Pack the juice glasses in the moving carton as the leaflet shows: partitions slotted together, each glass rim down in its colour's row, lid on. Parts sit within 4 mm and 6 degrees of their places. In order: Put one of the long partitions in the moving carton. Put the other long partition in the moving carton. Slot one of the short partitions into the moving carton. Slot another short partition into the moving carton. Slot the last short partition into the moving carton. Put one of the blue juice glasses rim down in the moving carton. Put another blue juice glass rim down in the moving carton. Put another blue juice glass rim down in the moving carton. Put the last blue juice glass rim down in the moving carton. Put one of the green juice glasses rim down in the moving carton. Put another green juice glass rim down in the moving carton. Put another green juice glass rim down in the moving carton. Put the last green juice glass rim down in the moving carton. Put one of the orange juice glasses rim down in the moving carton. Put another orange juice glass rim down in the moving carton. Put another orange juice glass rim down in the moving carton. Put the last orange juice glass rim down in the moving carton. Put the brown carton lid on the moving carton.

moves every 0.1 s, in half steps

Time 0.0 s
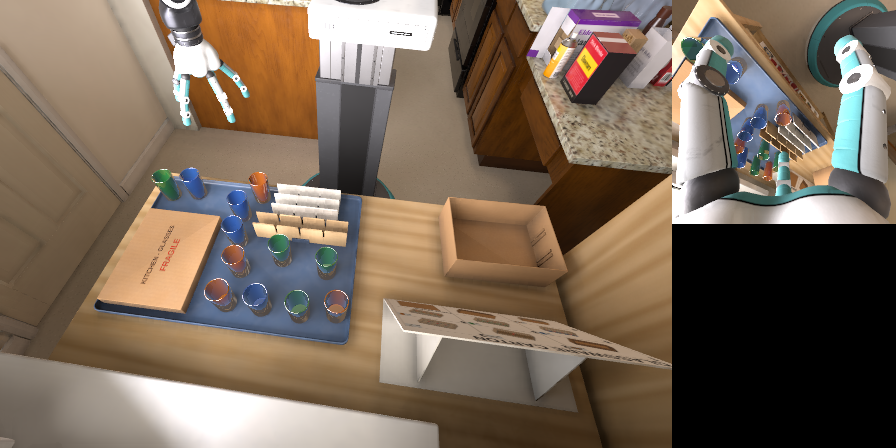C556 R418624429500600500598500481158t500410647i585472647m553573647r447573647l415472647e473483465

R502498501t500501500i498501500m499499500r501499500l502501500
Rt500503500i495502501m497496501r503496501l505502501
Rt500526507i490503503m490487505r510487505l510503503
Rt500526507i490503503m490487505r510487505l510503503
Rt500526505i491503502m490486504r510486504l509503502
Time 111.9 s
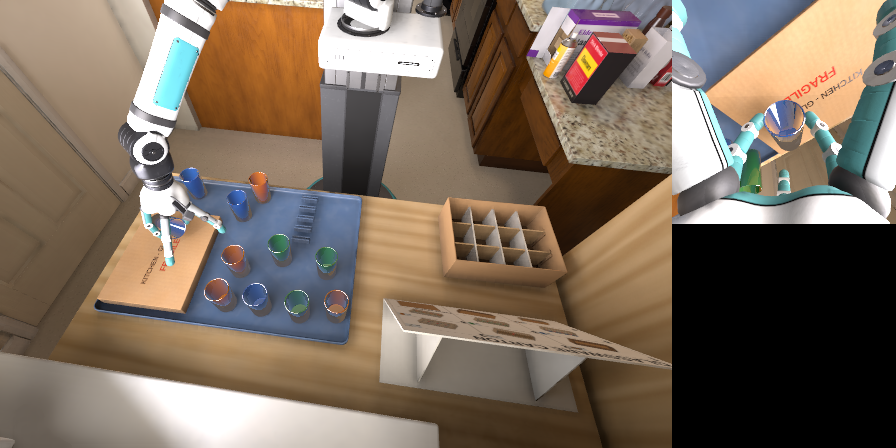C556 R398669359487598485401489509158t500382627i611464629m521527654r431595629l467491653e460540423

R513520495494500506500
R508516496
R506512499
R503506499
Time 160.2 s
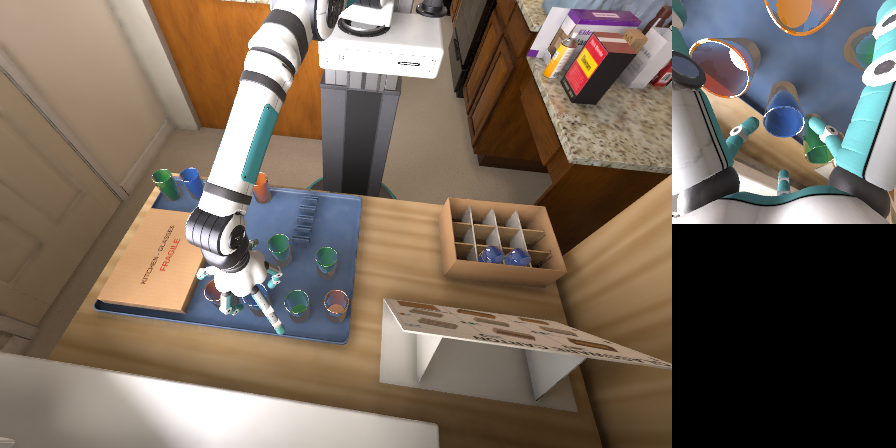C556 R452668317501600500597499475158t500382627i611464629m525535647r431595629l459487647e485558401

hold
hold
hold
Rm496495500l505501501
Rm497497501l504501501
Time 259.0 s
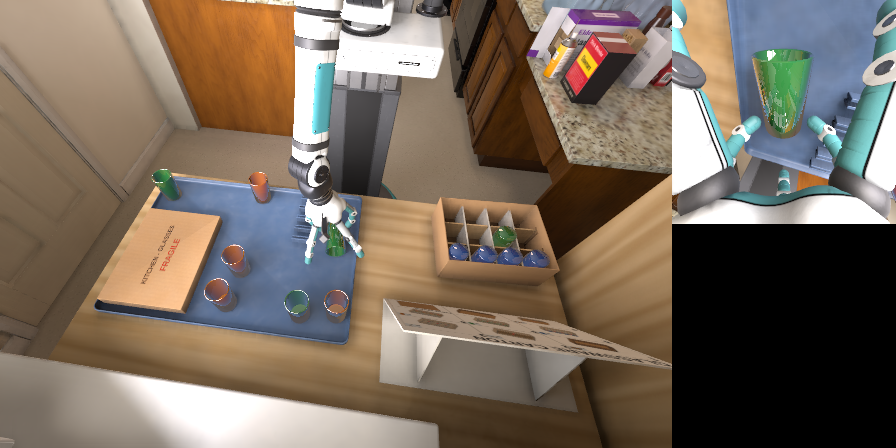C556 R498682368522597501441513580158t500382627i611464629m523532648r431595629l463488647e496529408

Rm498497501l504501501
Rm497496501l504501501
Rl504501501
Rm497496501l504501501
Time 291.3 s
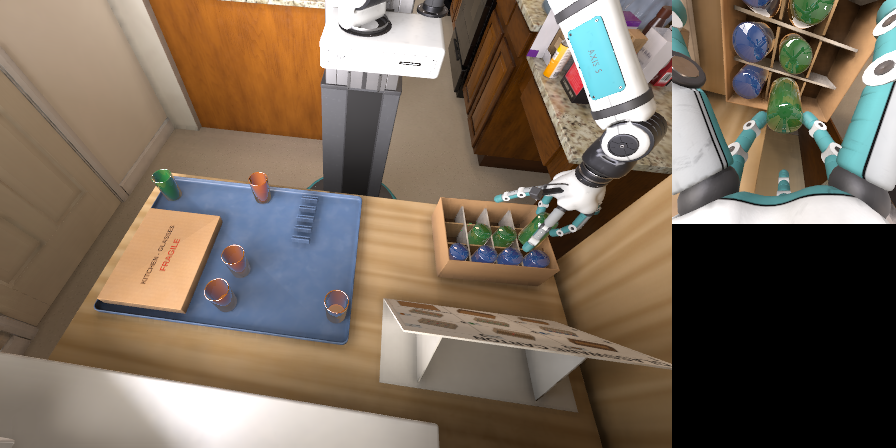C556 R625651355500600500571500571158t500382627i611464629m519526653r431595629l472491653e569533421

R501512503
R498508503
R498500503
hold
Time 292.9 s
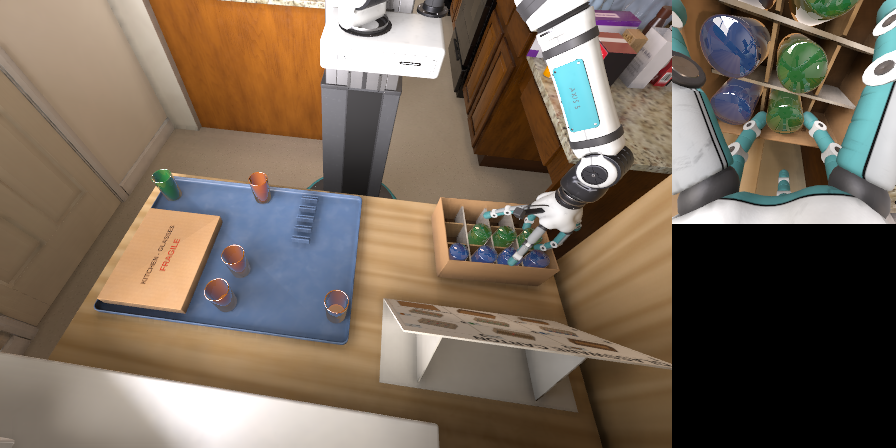C556 R625668354500600500571500570158t500382627i611464629m519526653r431595629l472491653e572544418

R498500503499500502500
hold
hold
hold
Rm503503500l496498500
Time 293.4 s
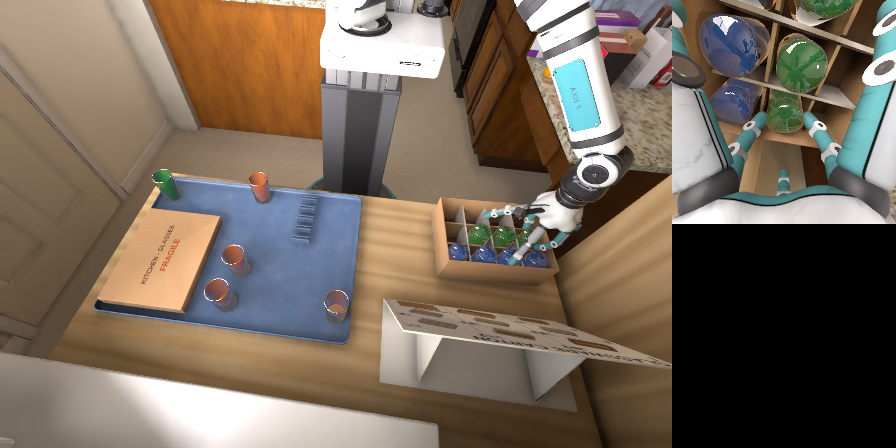C556 R625668355500600500571500570158t500382627i611464629m519526653r431595629l472491653e572545418

hold
Rm503503500l496497500
Rm503504500l496498500
Rm502504499l496499499
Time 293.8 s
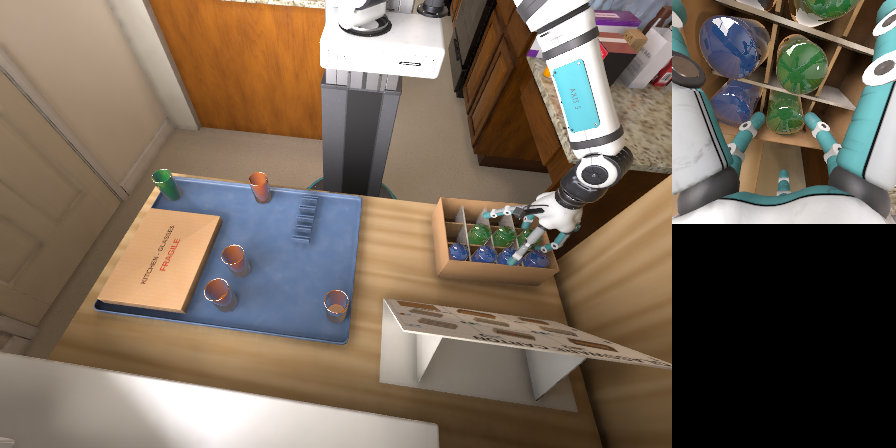C556 R625669355500600500572500570158t500382627i611464629m522530653r431595629l467489653e572545418

Rm502504499l496499499
Rm502504499l496499499
Rm503503499l496499499
Rl496499499
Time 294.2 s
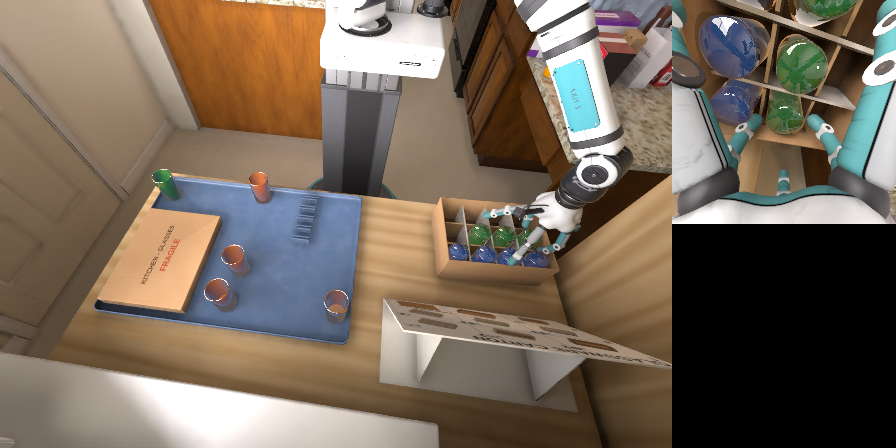C556 R625669355500600500571500570158t500382627i611464629m524534652r431595629l463488652e572545418

Rm501500499
Rm499499499l499500499
Rm499499499l501500499
R498494503m498497498l503501498
R493474503m498497498l503501498
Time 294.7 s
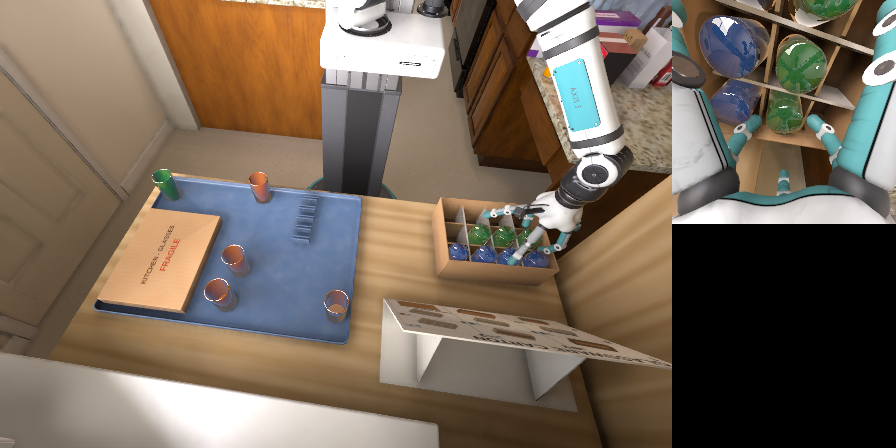C556 R625668355499600500571500570158t500382627i611464629m524532650r431595629l462488650e572544418

R485454504500502500500m498497498l503501498
R449458511500518500500m498497498l503501498
R412476520500536500500m498498498
R385488524500544500500
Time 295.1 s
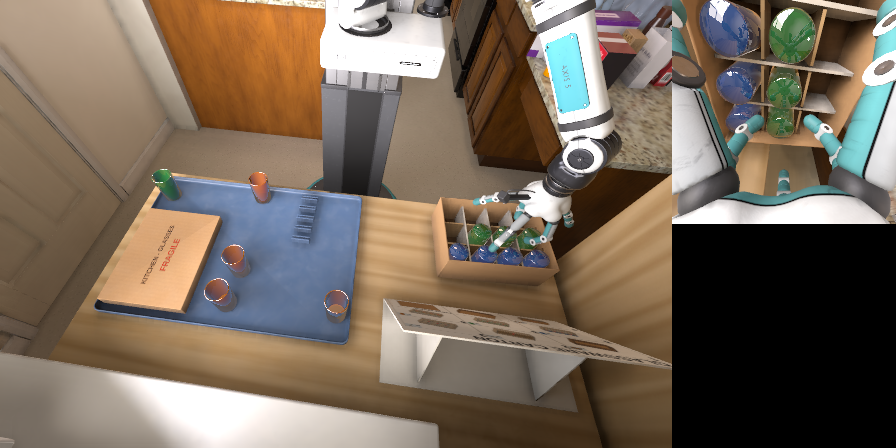C556 R614661357500600500580500560158t500382627i611464629m521528647r431595629l466489647e566533419

R377494525500546500500l501500499
R373496527502548501500
R373496527502548501500
R373496527502548501500
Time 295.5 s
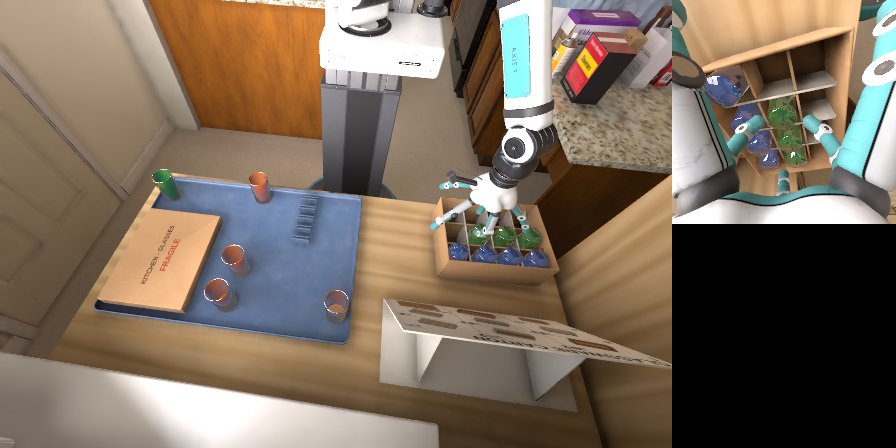C556 R584660363500600500597500523158t500382627i611464629m520528647r431595629l467489646e554521420

R373498527502548501500
R371498526499548502500
R371496526499548502500
R373496527502548501500
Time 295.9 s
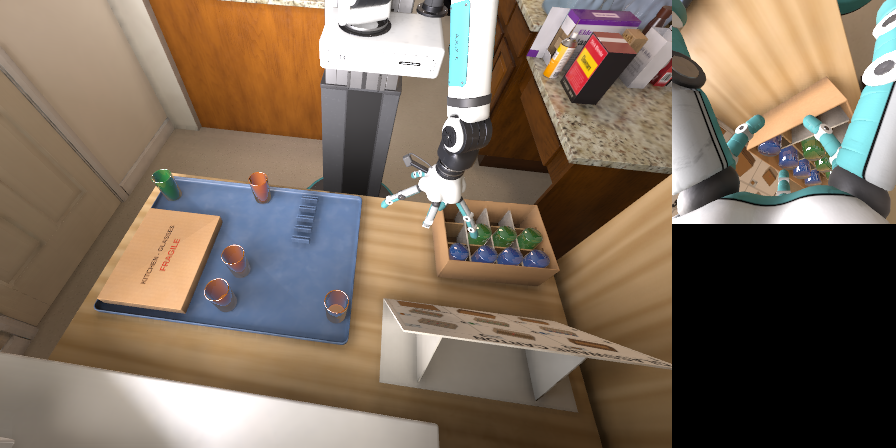C556 R556660368500600500599500487158t500382627i611464629m520528647r431595629l467489646e540513421

R374496526502548501500
R374496526501548503500
R373496527501546503500
R373496527499546502500
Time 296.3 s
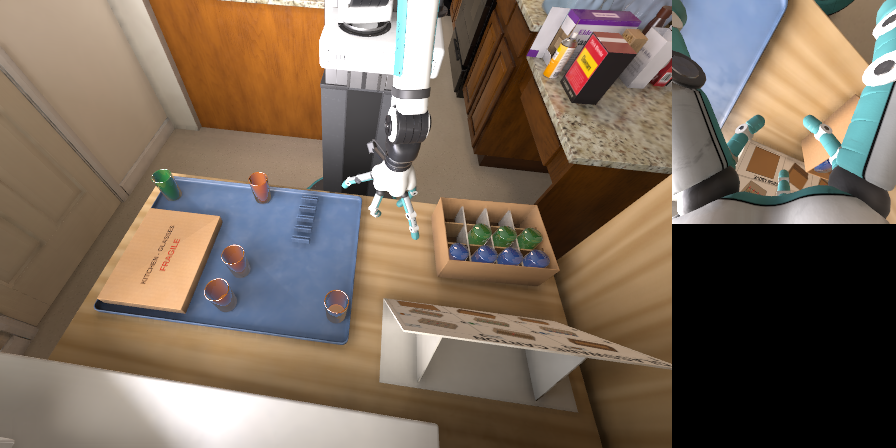C556 R529660373500600501588500453158t500382627i611464629m520528647r431595629l467489646e526508422

R373498527500548500500
R373498527502548501500
R372496525501548503500
R374496526501548503500
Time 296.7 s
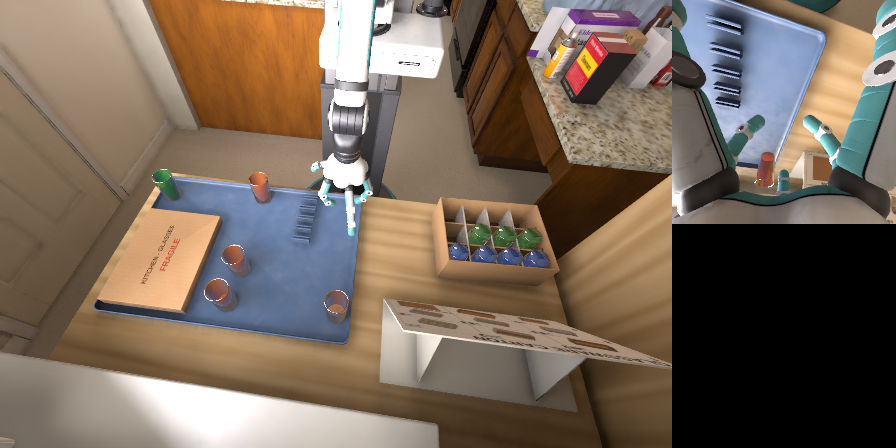C556 R501659379500600501565500424158t500382627i611464629m520528647r431595629l467489646e511506424

R373498527499548502500
R371498526499548502500
R372496525501548503500
R372496525502546501500
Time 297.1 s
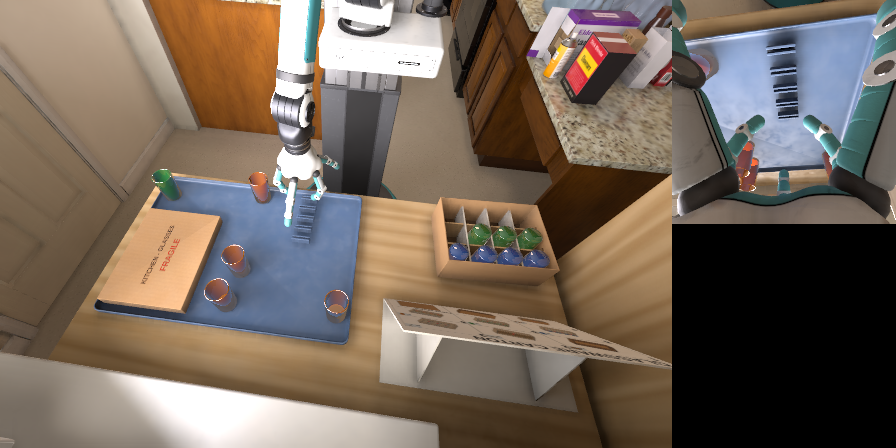C556 R474659384501600501533500406158t500382627i611464629m520528647r431595629l467489646e496507428

R373498527502546501500
R372498525501548503500
R372496525501548503500
R372498525501548503500
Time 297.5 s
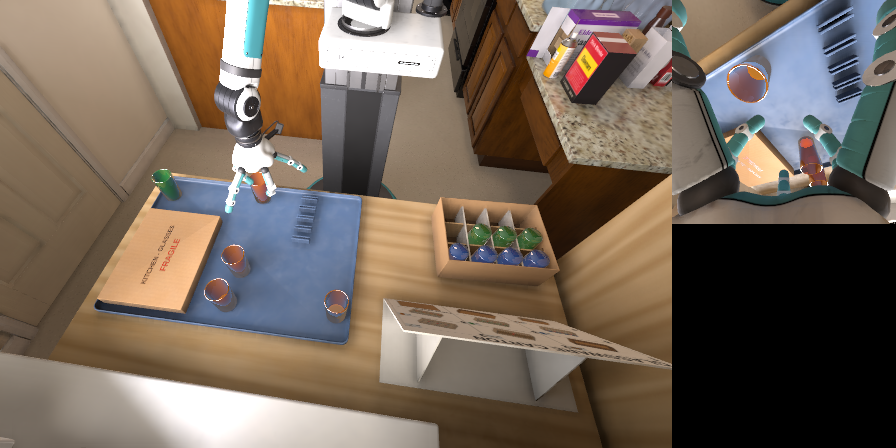C556 R446659390501600501498501400158t500382627i611464629m520528647r431595629l467489646e481510432

R374498526499548502500
R374496526499548502500
R374496526501548503500
R376496527502548501500
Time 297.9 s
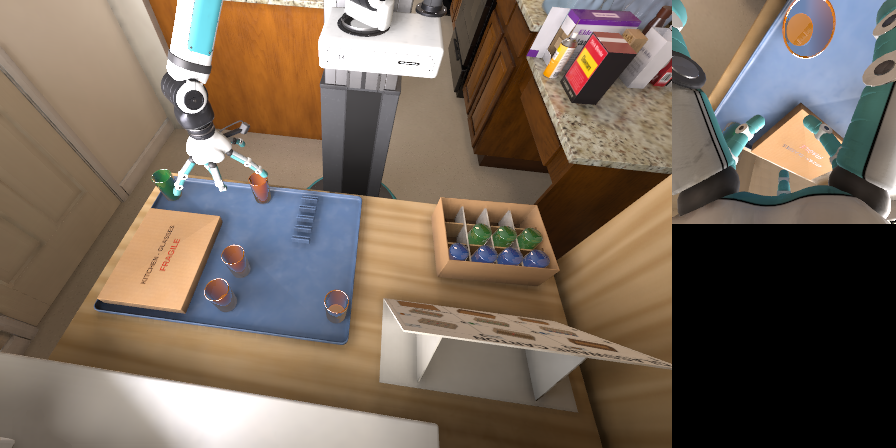C556 R422659394501600500466501406158t500382627i611464629m520528647r431595629l467489646e468516436

R376498527502548501500
R374498526499548502500
R377496525499546502500
R387496525501544503500
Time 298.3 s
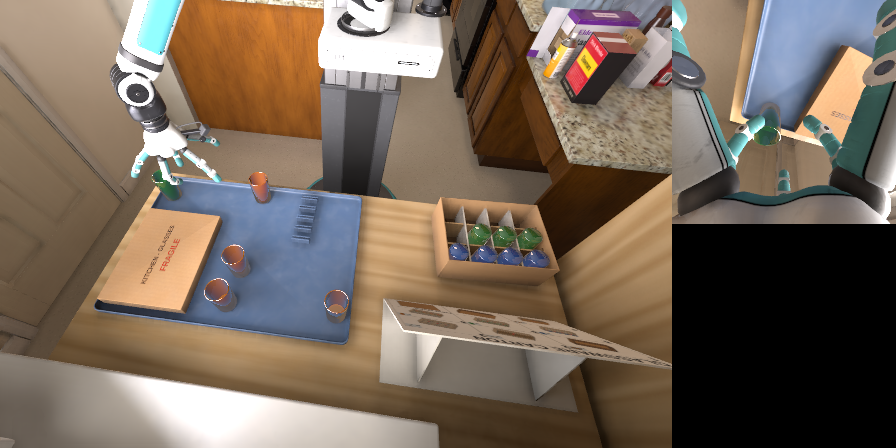C556 R391658401501600500432501427158t500382627i611464629m520528647r431595629l467489646e456526441

R401496522501538503500
R427496516499530502500
R450496510499520502500
R477498506501510503500
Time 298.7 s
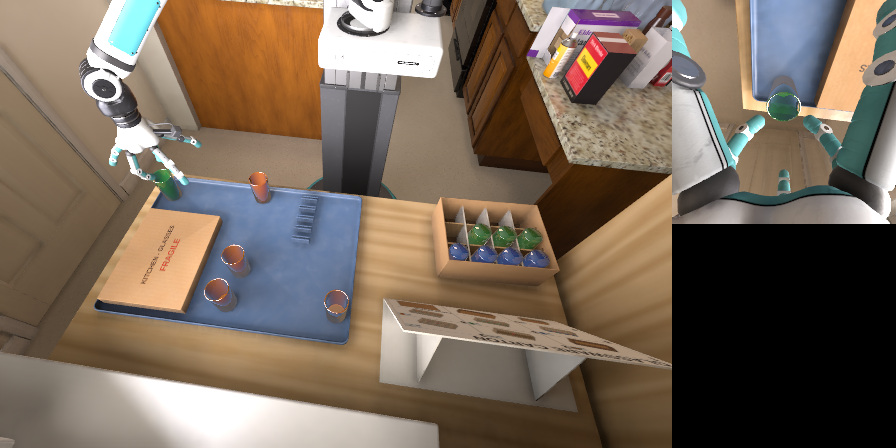C556 R376658403501600500419501442158t500382627i611464629m520528647r431595629l467489646e448535443

R493498503
R502498501
hold
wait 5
R504496501
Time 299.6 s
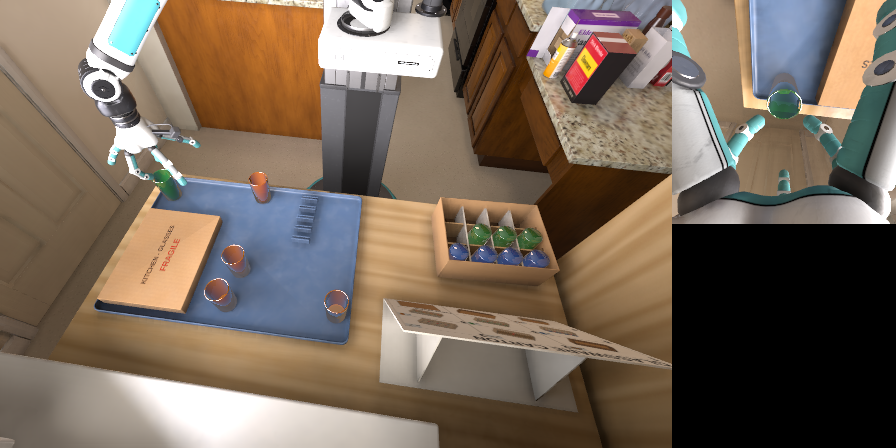C556 R376658403500600501419501442158t500382627i611464629m520528647r431595629l467489646e448535443

hold
hold
hold
Rm505507500l492498500
hold
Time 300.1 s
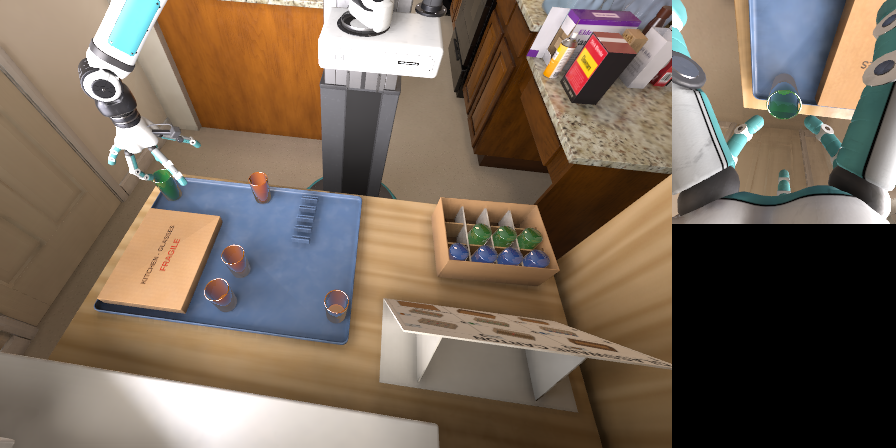C556 R376658403500600501419501442158t500382627i611464629m521529647r431595629l466489646e448535443

hold
Rl497499500
hold
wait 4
R504518501
